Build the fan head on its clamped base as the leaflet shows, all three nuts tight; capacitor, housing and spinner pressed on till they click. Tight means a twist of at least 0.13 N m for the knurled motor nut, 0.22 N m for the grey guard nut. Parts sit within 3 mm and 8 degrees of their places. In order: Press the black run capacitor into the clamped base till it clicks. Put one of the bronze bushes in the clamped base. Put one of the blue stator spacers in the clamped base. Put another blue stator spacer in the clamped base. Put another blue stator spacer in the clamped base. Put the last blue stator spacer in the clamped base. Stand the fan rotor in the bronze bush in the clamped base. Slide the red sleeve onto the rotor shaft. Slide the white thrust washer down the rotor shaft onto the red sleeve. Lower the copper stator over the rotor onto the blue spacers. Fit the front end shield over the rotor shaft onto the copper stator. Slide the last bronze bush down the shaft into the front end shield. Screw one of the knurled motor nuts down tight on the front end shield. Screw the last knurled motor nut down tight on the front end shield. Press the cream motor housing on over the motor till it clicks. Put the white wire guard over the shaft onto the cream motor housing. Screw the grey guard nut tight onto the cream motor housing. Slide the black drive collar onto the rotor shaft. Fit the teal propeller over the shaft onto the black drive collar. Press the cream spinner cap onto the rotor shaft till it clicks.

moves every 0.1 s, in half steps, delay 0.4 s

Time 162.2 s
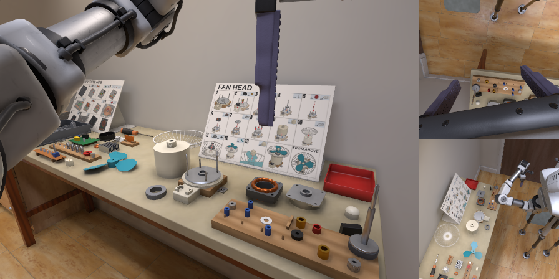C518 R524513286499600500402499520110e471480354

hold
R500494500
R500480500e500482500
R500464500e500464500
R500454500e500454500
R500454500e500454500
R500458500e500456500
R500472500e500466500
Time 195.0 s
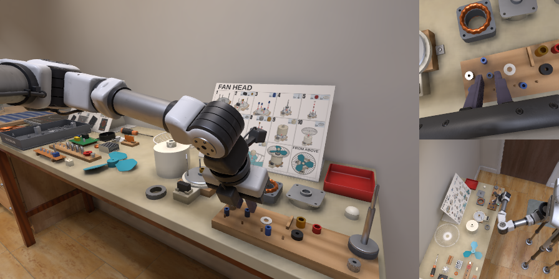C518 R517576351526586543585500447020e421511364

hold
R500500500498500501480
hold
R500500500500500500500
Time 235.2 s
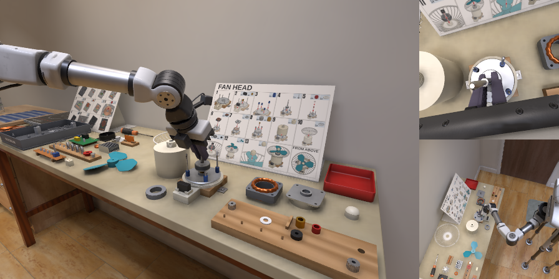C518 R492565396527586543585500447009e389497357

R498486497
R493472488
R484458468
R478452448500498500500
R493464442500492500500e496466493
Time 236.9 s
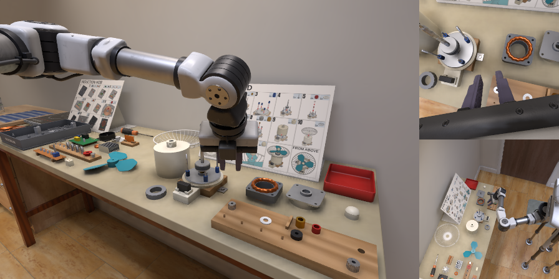C518 R511560366505586550600500490024e424494364

R571522442500462500500e615494452
R569520443499464498500e605488446
R566518447499466498500e597502443
R559518458500468500500e578516447
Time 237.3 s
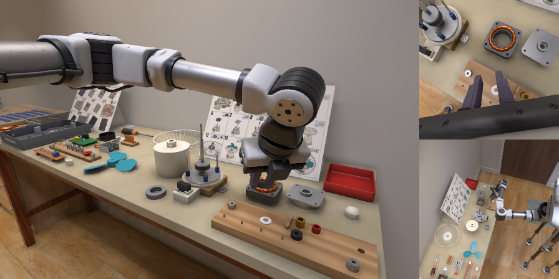C518 R526565354491586549599500517024e450499360

R549524465500472500500
R539522483499484498500
R527516494
R513514499
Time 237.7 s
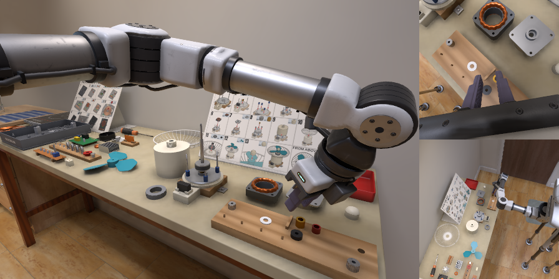C518 R541569342478586545590500543024e473498349

hold
hold
hold
R497510506
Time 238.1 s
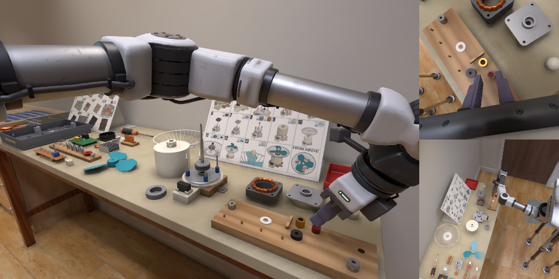C518 R550574337472587541583500555024e483503341

R492520511
R489526513
R491524512
R495514507
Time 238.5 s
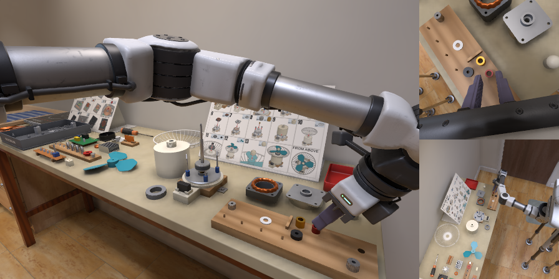C518 R550574337473587542584500555024e483503341

hold
hold
R499500498500500500476
hold
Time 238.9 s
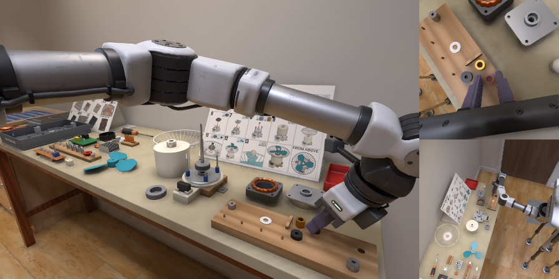C518 R549579340473587542584500555024e482505342

hold
hold
hold
hold
hold
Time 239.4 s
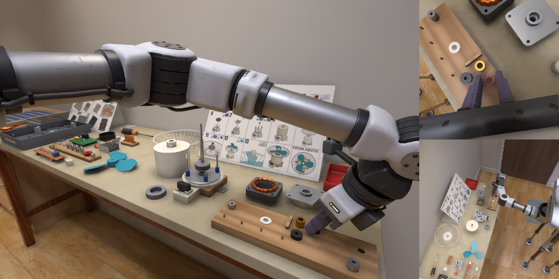C518 R548580340473587542584500555024e482506342

hold
R501486502
R497470504500502500500
R479458519500510500500
R458456535500522500500
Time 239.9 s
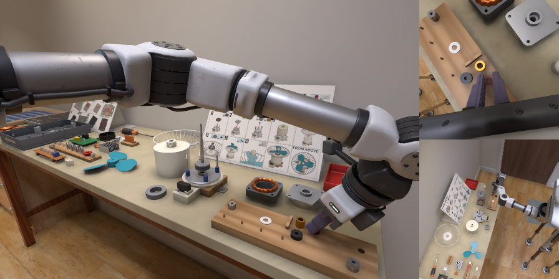C518 R548580340473587542584500555014e482506342

R445454549500530500500
R438454553501534502500
R436454557501534502500
R435454555500534500500
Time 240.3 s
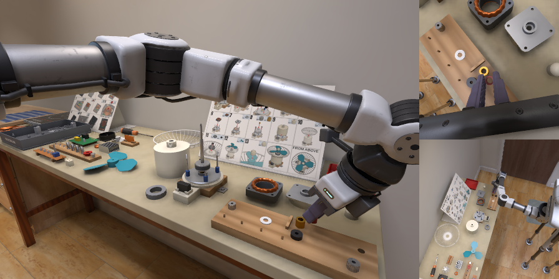C518 R546573342475587543587500550014e479502344

R435454555500534500500
R435456555500536500500
R435456555498536501500
R435454555501534502500e390458512
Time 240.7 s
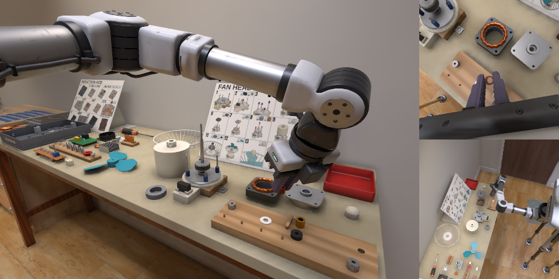C518 R532564354487587548596500527014e461492354

R436454554501534502500e387460504
R436456554500534500500e382466495
R435456555500536500500
R435454555500536500500
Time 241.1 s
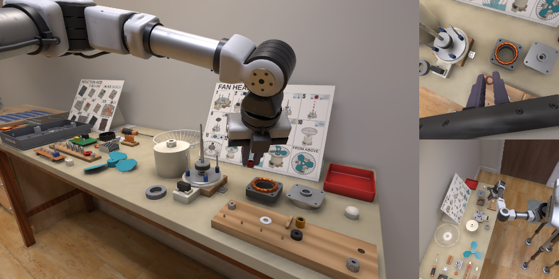C518 R518554365500587550600500501014e437483360

R435456552500534500500
R439460550500534500500
R448468545500532500500
R458476540500528500500
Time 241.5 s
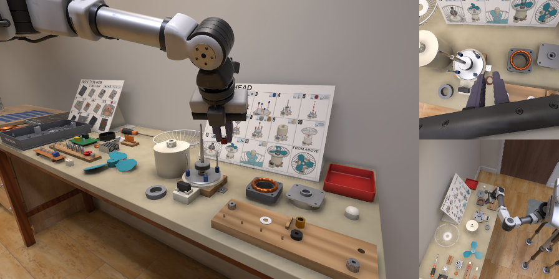C518 R504544377513586549597500475014e413476359

R472490532501518502500
R484502525
R494506515
R498502505500500500500
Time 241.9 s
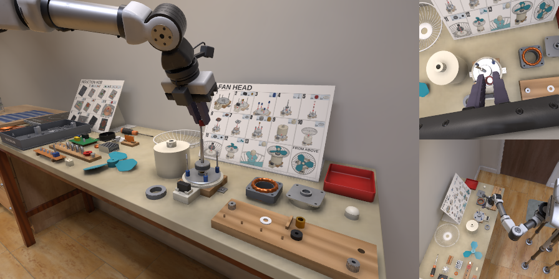C518 R492536387524587544588500452014e391475353

hold
hold
R505502509
R513502518
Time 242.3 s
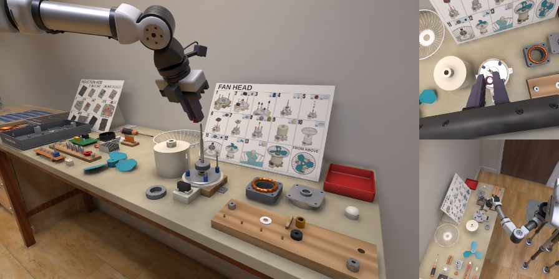C518 R489536391526587543585500447014e386476352

R514502522
R513502518
R509508511
R503514505
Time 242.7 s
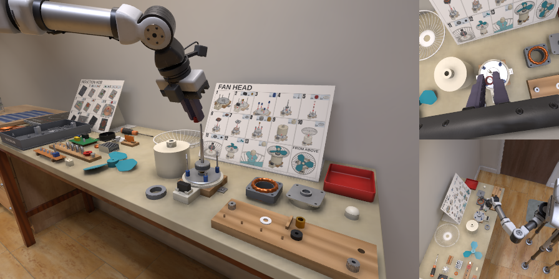C518 R490536392526587543585500447014e386476352

R499520503498500501500
R500526500495500503500
R500534500491500505500
R501538502490500506500
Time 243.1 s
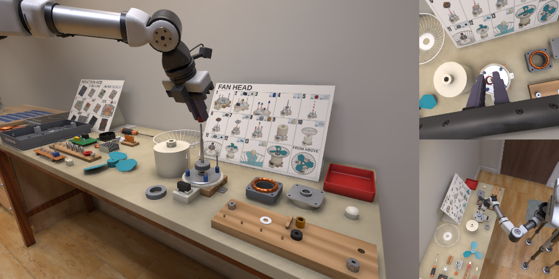C518 R492537396526587543585500447014e389478354

R501532502491500505500
R501524502493500504500
R501518502489500509500
R501514502484500512500
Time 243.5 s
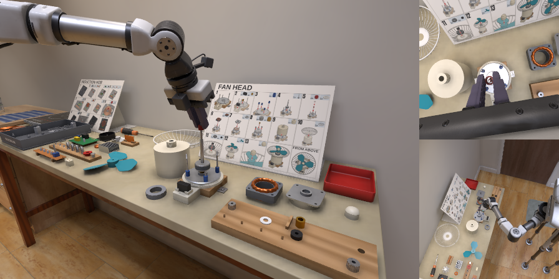C518 R492544396524589539585500447014e390480355

R501510502486500508500
R500508500497500502500
R499508498509500495500
R499506498519500489500
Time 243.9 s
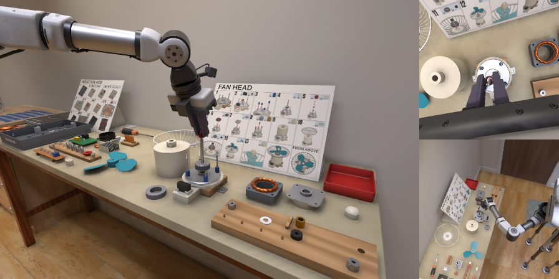C518 R492549396519593531585500447014e393483357

R499506498522500486500
R498508497520500487500
R498506497513500490500
hold
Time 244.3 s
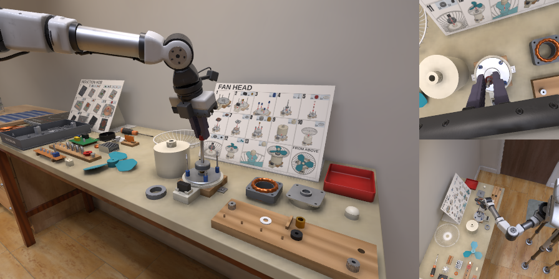C518 R492551396519593532585500447014e395484357

hold
hold
R500512500
R500526500
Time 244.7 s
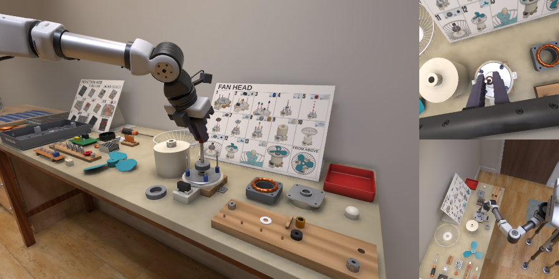C518 R492552396526586543585500447014e389485356

R502540499
R500548500
R500548500
R500544500
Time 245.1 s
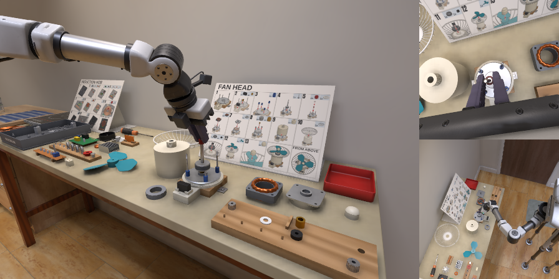C518 R492553396526587543585500447014e389485356

R500534500
R498524501
R500510500
hold
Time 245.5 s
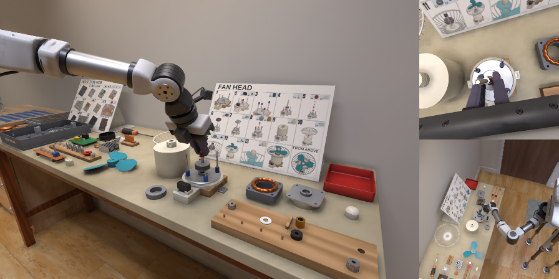C518 R492563396527587543585500447014e390491357

R500502500
hold
R500502500500500500510
hold
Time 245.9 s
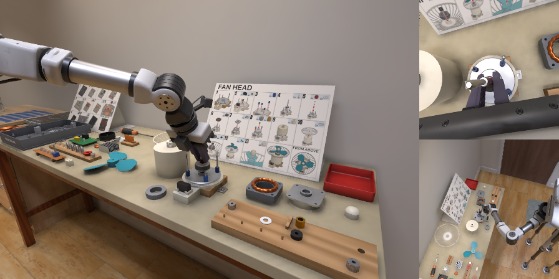C518 R492567396527586543585500447014e390494358

hold
hold
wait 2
R499498498
R495494491
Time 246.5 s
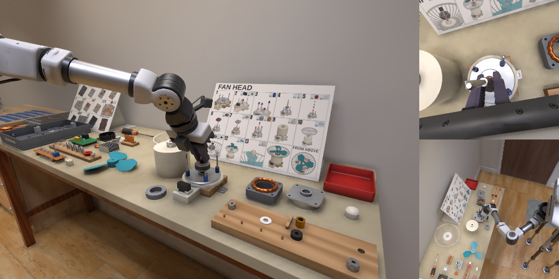C518 R492567396526586543585500447023e390494358

R488488479
R482490455
R484494435
R512502422e511492503
R544508418498500501503
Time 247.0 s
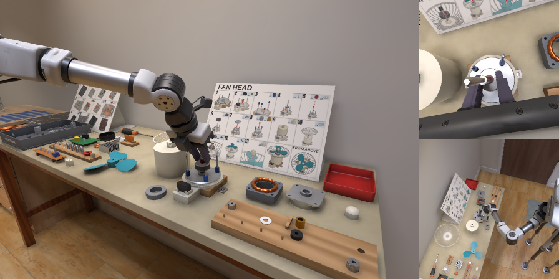C518 R492567395526586543585500447024e390494357

R564514418
R572516423500500500504
R573516427
R573514427500500500506
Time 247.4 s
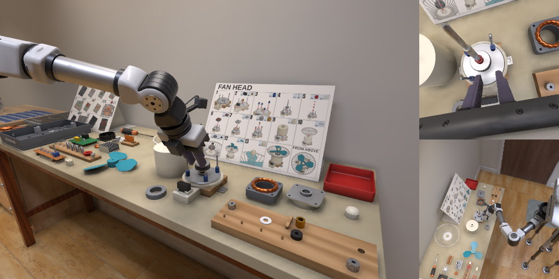C518 R490565383527586543585500448024e388492356

R573514427e600516515
R572516428e603516508
R567518435
R557520447
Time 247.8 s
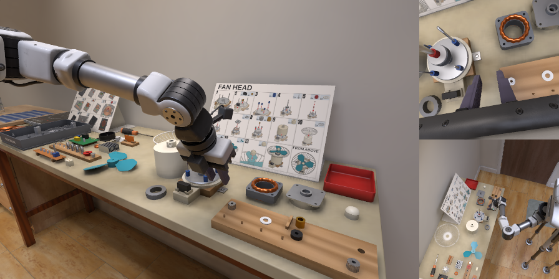C518 R505569366526586543585500447028e404496362

R541522468
R527518487
R512512498
hold
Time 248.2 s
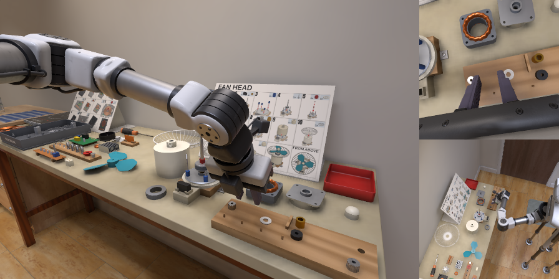C518 R520572351526587543585500448030e426500364

R500500500
hold
R500502500
R503510505
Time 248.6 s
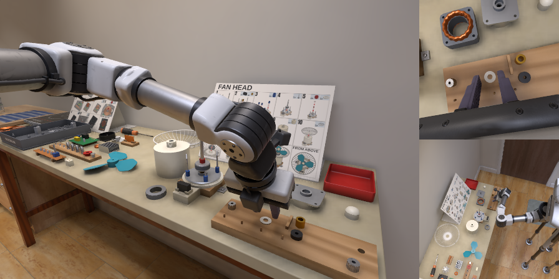C518 R526576347526587543585500448030e434503363

R506520510
R507526512
R505524509
R503514505
hold
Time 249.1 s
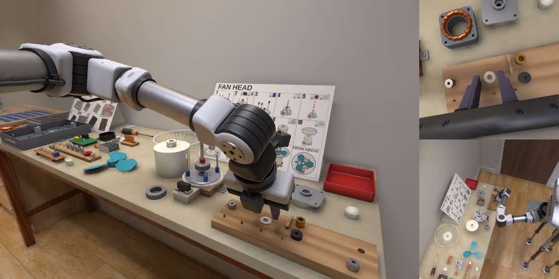C518 R527577347526586543585500448030e434504363

hold
R501504502500502500497
hold
hold
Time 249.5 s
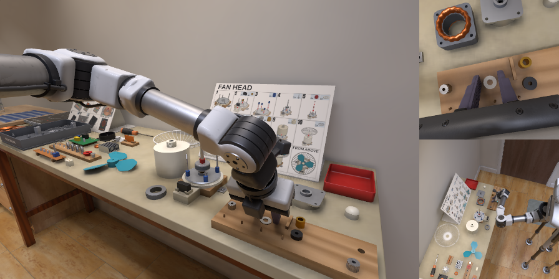C518 R528581349526586543585500448030e435506363

R500504500500500500497
hold
R500504500498500501497
hold
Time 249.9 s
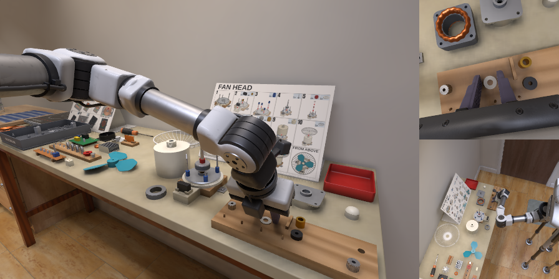C518 R528581349527586543585500447028e435506363

R500504500500500500497
hold
hold
hold
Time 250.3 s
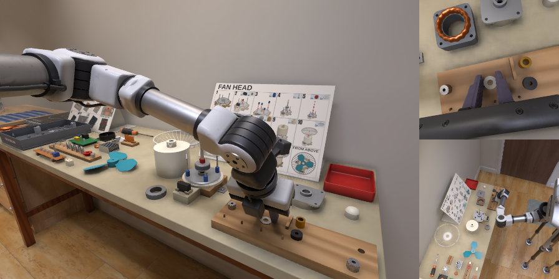C518 R528581349526587542585500447023e435506363

hold
R498488501
R496470505
R480450522
R461440540
R446436555
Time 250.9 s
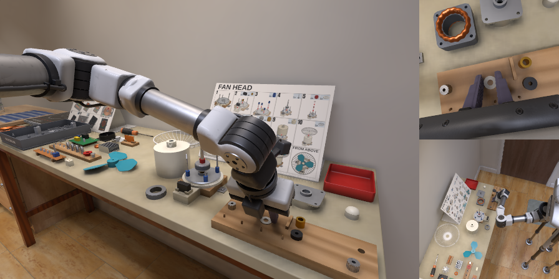C518 R528581349526586543585500447022e435506363

R441434563e408446496
R438434565
R438434565
R438434565
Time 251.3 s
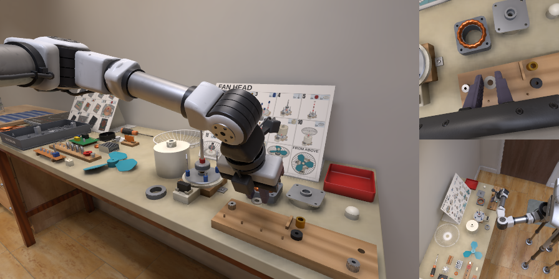C518 R522570355527586543585500447022e428500364

R438434565
R439434567
R438434565
R443442562
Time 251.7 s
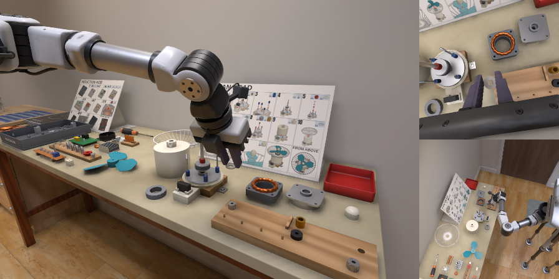C518 R509556369527587543585500447022e408490362

R452452557
R466474546
R482492533
R494502517
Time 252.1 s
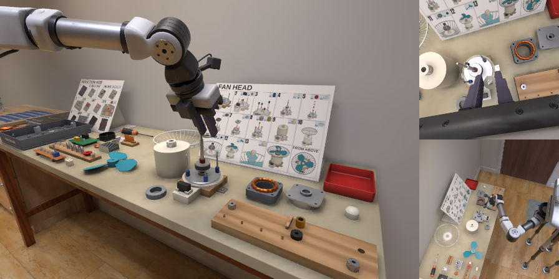C518 R495542382527587542585500447022e392483356

R498502505
hold
hold
R509500511
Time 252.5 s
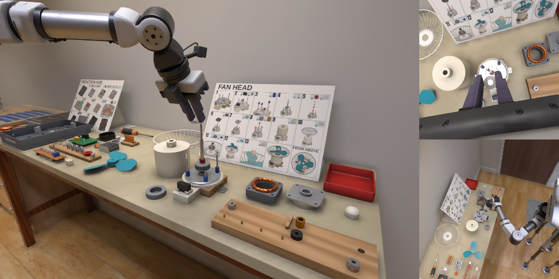C518 R489537391527587542585500447022e385482353

R514500522
R516500525
R514502522
R510508513
R503514505
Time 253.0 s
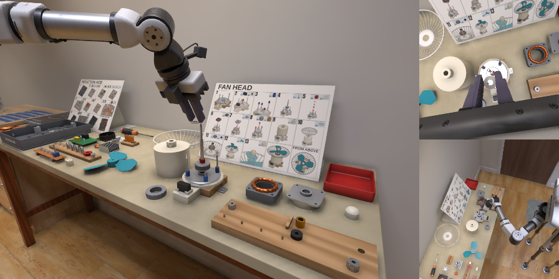C518 R490537392527587542585500447022e385482353

R500520500497500502500
R500526500491500505500
R501534502488500507500
R501538502487498510500
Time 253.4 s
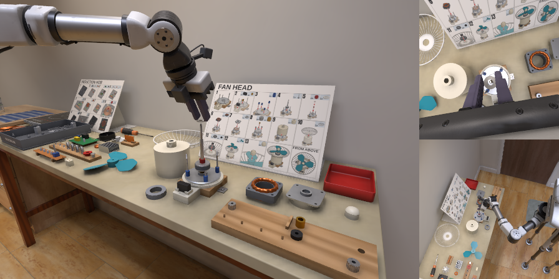C518 R493538396526587542585500447022e389483355

R500534500487500510500
R500526500488500507500
R499516503488500507500
R501510502485500511500
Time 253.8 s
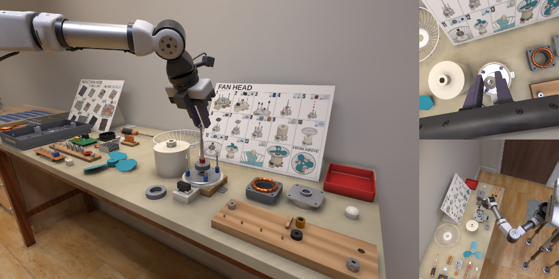C518 R493543397524590538585500447022e391486356

R500508500484500512500
R500508500484500509500
R500508500490500506500
R500506500
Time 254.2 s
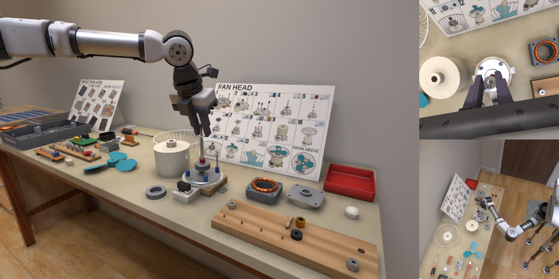C518 R493549397518594529585500447022e395488358

R499504498
R497502495502500499500
R497502495507500496500
R499502498514500492500
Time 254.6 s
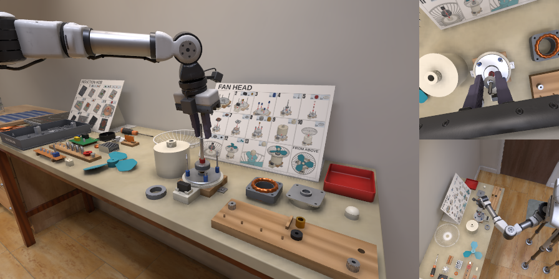C518 R493550397512597519585500447022e400488360

R500502500516500488500
R500502500516500488500
R500504500516500488500
R501506502517500490500
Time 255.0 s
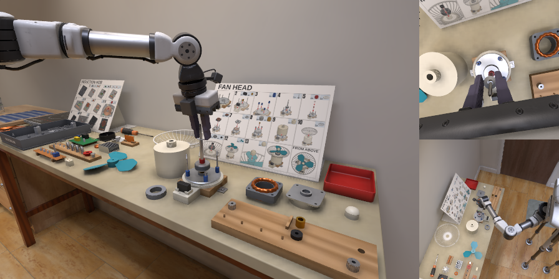C518 R493551396513597521585500447022e399488360

R501506502519500489500
R500504500516500488500
R500504500509500492500
hold
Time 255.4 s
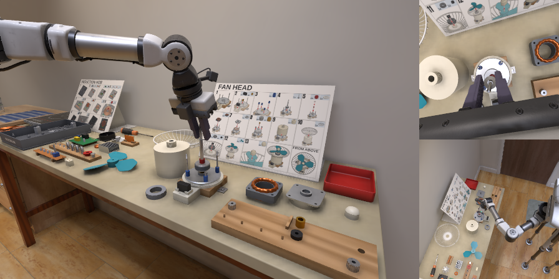C518 R492551396520592532585500447022e393488358

hold
hold
R500516500
R500534500
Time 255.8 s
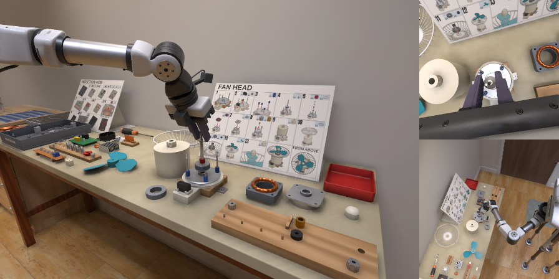C518 R492552397527587542585500447022e389490356

R500548500
R500552500
R500542500
R500530500
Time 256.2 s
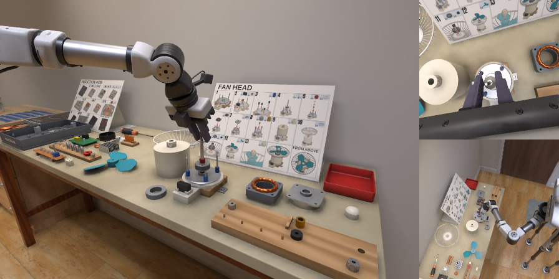C518 R493553397527587542585500447022e389491357

R500514500
hold
hold
R500502500
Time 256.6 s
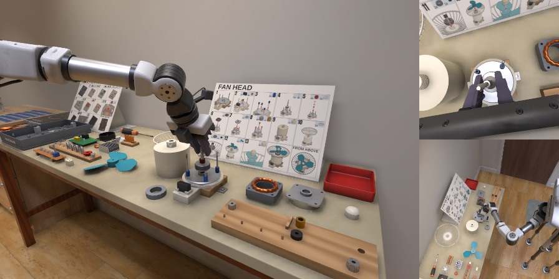C518 R493563397527587542585500447022e390496358

R500502500500500500510
hold
hold
hold
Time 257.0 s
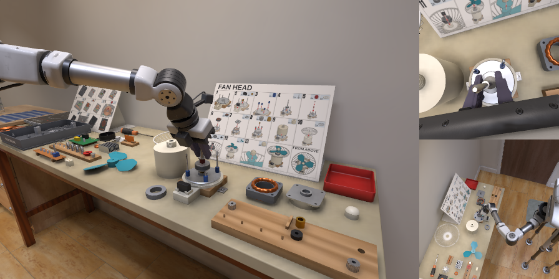C518 R493565397527587542585500447022e390497358

hold
hold
R497494495
R490486487
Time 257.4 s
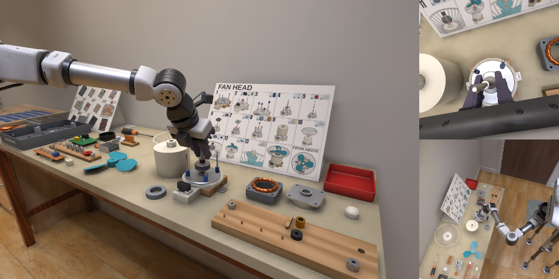C518 R493565397527586543585500447022e390497358

R486478471
R487476452
R495482450500492500505
R506492467500480500500
